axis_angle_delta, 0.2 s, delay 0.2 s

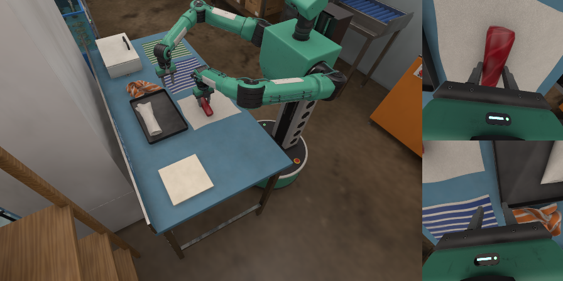R 630 -370 85, 0 0 -100, 100 0 0, 44. L 500 -161 39, -1 0 -100, -100 1 1, 45. Base. Camera 909 715 967, -27 -53 -80, -88 47 -1

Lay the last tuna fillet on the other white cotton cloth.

right position: 0.0 0.0 0.0; rotation: -0.79 0.39 0.48 0.1
left position: 0.0 -0.1 -0.8; gripper: 4.3
base: 0.0 0.0 0.0
